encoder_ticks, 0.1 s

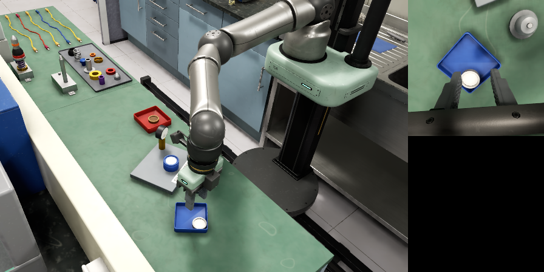R joints 11 101 96 66 -105 91 -48, 664 226 70, 3 -3 -100, -98 -20 -3, 40. Torso joints 506. Camera 1043 663 768, -50 -57 -65, -79 61 7
2176,3196,3137,2795,855,3083,1503,40,506

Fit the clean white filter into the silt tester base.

2139,3205,3144,2719,865,3064,1501,40,506
